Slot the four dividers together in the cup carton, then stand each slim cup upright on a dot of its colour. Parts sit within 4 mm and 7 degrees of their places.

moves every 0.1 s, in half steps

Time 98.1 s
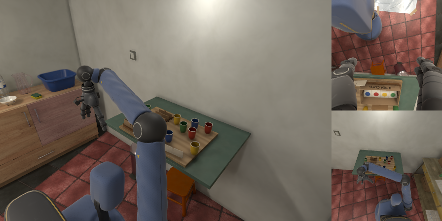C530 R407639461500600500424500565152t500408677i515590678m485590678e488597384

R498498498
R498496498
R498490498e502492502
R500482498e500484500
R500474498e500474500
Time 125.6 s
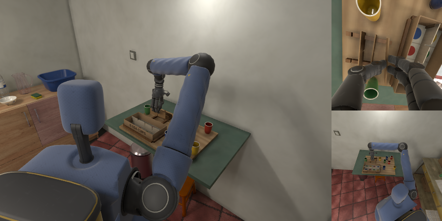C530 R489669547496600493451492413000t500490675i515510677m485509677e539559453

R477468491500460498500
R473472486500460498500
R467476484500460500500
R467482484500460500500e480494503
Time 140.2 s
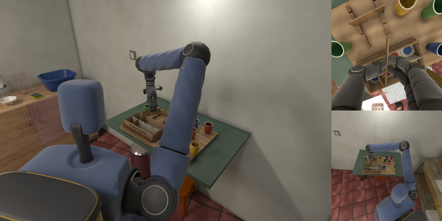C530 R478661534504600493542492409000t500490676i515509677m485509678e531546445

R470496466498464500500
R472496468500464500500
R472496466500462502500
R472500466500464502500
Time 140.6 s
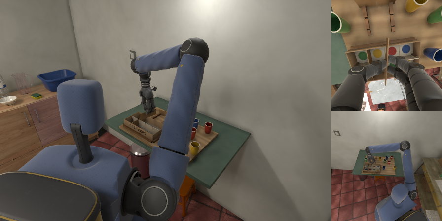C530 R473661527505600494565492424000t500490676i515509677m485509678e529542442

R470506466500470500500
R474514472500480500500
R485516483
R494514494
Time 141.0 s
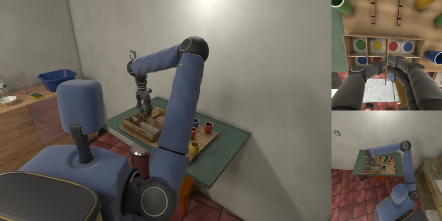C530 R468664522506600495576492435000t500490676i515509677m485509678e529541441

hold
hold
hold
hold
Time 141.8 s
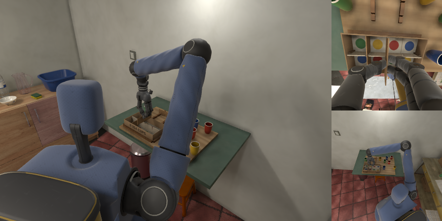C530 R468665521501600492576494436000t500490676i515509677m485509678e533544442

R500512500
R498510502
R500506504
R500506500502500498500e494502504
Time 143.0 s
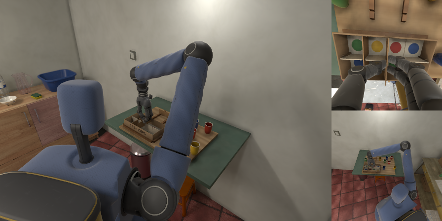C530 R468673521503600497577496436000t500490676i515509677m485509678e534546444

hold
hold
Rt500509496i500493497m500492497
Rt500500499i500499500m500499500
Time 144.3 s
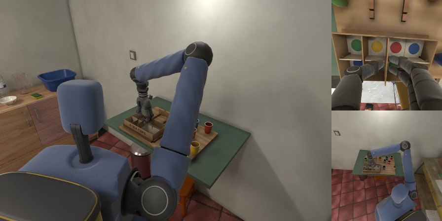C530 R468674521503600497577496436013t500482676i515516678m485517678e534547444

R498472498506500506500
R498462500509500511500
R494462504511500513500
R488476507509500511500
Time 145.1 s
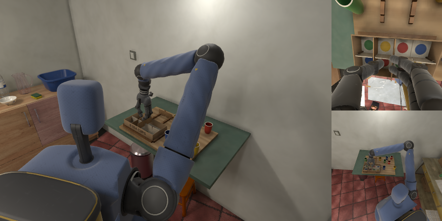C530 R465669524492599507576510436013t500481676i515516678m485517678e545547440

R498532496e501516516
R498538498i500501500e501518518
R498536498e503520518
R498526498
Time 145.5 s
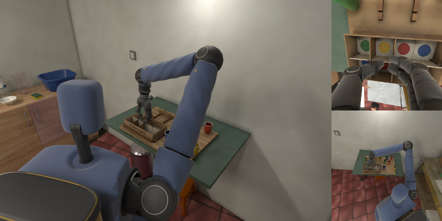C530 R465676524492599507576510436011t500481676i515515677m485515677e545550443

Ri500503501m500502501
hold
R498508498i500505502m500504502
hold
R498498498i500506502m500505502
R498484498m500505503
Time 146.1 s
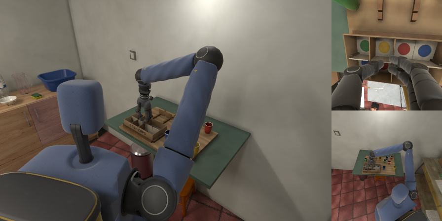C530 R465676524492599507576510436012t500481676i515516677m485516677e545550443

R504468504500506500500i500505502m500505502
R515454515498516502500i500501500m500501500
R522458525498526502500i500498500m500498499
R526474530498532502500i500497499
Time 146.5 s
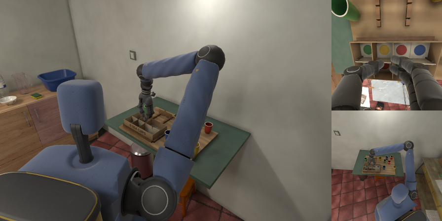C530 R469668527492599506569510428015t500481676i515519679m485519679e546549441

R524488530496536502500
R526490530496538502500e501512512
R526492532496538500500
R526494530496538500500
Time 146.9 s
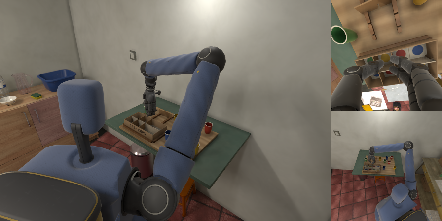C530 R475666534492600505547509412014t500481676i515517678m485518678e547551442

R526496530496538500500
R528496530496538500500
R526494530496536500500
R526494532496536500500
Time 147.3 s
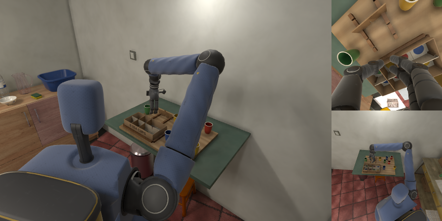C530 R481666540493600504521505402014t500481676i515517678m485518678e548555446

R526496532496538500500
R526496530494538500500
R526496530494538498500
R526496530494536498500
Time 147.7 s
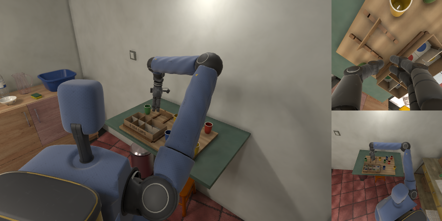C530 R488665547493600502493501400014t500481676i515517678m485518678e547558449

R526496530494536498500e481516521
R528496530494538498500
R526496532494538498500
R524496532494536498500
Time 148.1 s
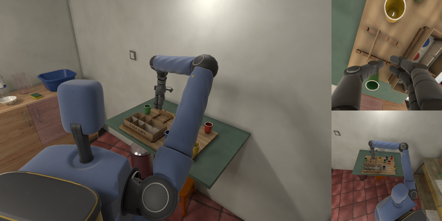C530 R494665554494600498466497406014t500481676i515517678m485518678e543562453

R526496530494536498500
R526494530494538498500
R528498530494534496500
R528508532494528496500
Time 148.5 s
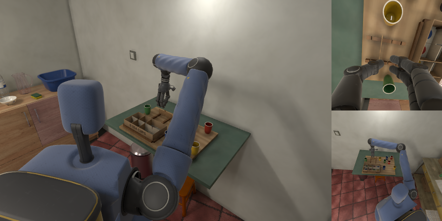C530 R500665561495600495442493419014t500481676i515517678m485518678e538566459

R520512525496520498500
R511516513
R502512502
R498504498
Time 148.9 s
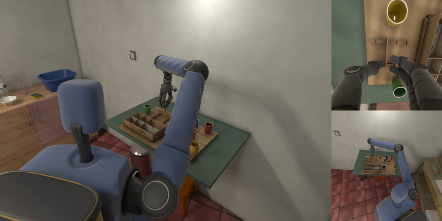C530 R504668565495600493435492424014t500481676i515517678m485518678e536570462

hold
hold
hold
hold
R498514494
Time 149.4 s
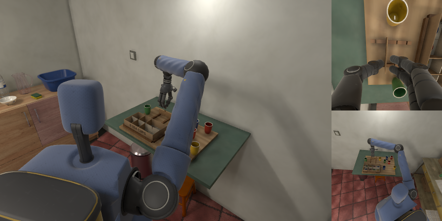C530 R503668565495600494435492424014t500481676i515517678m485518678e536570462

R499530490
R501546490
R498548496
R496540498
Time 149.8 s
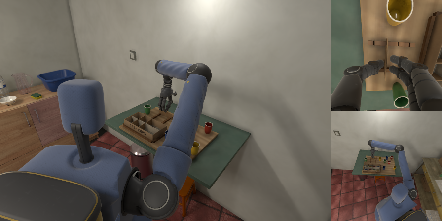C530 R504677563495600494435492424014t500481676i515517678m485518678e541574463

R496524498e504514506
hold
hold
hold
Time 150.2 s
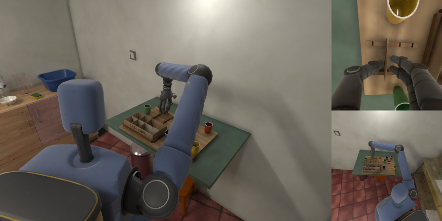C530 R504681563495600494435492424014t500481676i515517678m485518678e541575463

hold
R498500500t500503501i500496500m500495500
Rt500504501i500495500m500494500
Rt500504500i500495500m500494500
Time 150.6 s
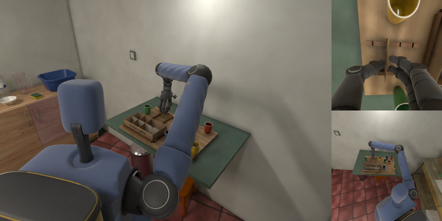C530 R504681564495600494435492424007t500484677i515514678m485513679e541575463

Rt500506500i500495500m500494500
Rt500506500i500495500m500494500
Rt500505500i500495500
Rt500504498i500497499m500496498
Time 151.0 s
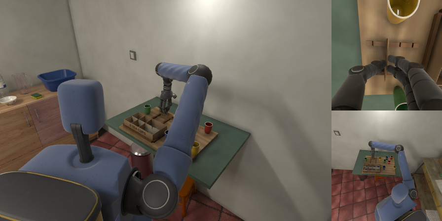C530 R504681564495600494435492424000t500488678i515510679m485510679e541575463

Rt500511494i500492496m500490495
Rt500518490i500487493m500485492
Rt500518490i500487493
R496494498t500519491i500486494m500484493
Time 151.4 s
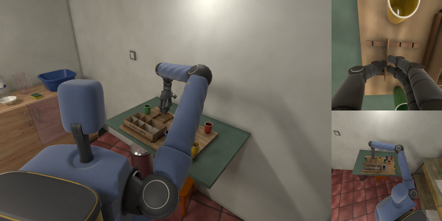C530 R504681564495600494435492424000t500489676i515509677m485509678e541575463

R498482498
R498466498t500518491
R496448494500508500500
R493438488500518500500
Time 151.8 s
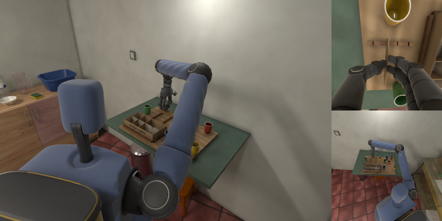C530 R504675563495600494434492426000t500489676i515509678m485509678e540572462

R491440481500528500500e497468480
R490452473500536500500e503468476
R484462465500538498500
R482470461500538500500e523484477
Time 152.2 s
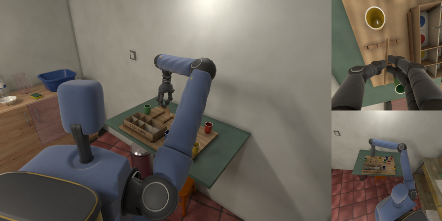C530 R501664557494600496416493446000t500489676i515509678m485509678e543566456

R481478457500538500500e526478474
R479484453500538500500e531488478
R477488452500538500500e539502482
R481494453498538502500e539506484
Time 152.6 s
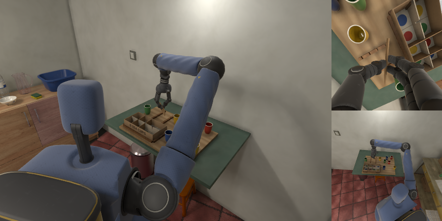C530 R497661549493600498405493469000t500489676i515509678m485509678e550562450

R481496453498538502500e527492478
R477496450500538500500e524488475
R477496450500538500500e529498480
R479496451500538500500
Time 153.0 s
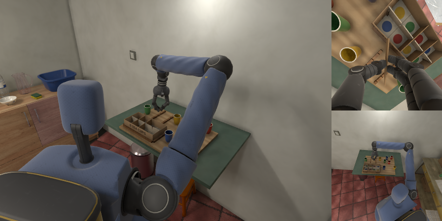C530 R493661538493600501400493500000t500489676i515509678m485509678e557560444

R479496453498538502500
R479496453498538502500
R479496453500538500500e523500485
R479496451500538500500e510480475
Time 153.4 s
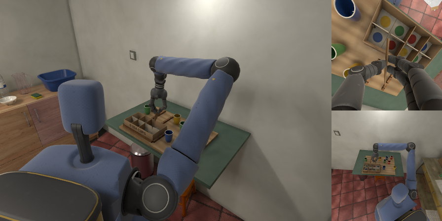C530 R489661528493600503404492528000t500489676i515509678m485509678e563561441

R477494450500536500500e509482477
R477496450498538500500e517498487
R479496453498538502500e521508491
R481500453500536502500e521510491
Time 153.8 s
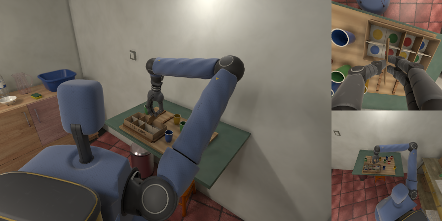C530 R485661518493600505416492553000t500489676i515509678m485509678e566558437

R479504451500530500500e518510493
R479508453500524500500e514510499
R484514469498514500500e512512505
R493516488e508512506
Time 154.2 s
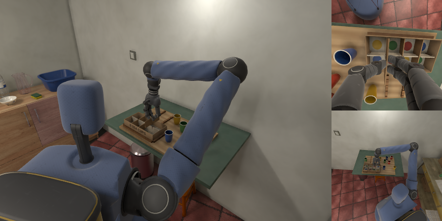C530 R482663510494600505424492565000t500489676i515509678m485509678e569559435

R496510498
hold
R496498498
hold
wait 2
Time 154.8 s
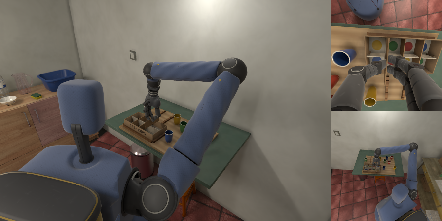C530 R482665510494600505424492565000t500489676i515509678m485509678e569560436

R496500496506498496500
R496504494512494493500
R494508494510496493500
R496510496
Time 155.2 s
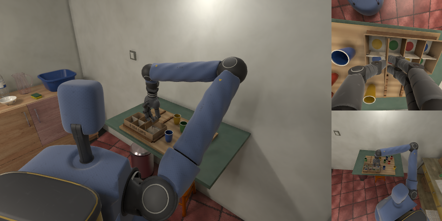C530 R481666510498599511422492562000t500489676i515509678m485509678e568559436

R494510496
R494510494
R496508496498500502500
R500508500496500504500
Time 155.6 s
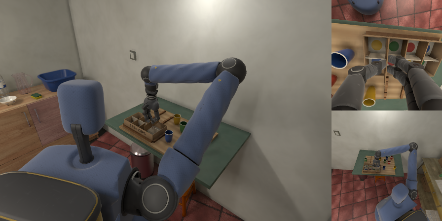C530 R481668509498599510423492563000t500489676i515509678m485509678e569560437

R502512502492500505500
R502516504492500505500
R500516504496500504500
R498518500498500502500
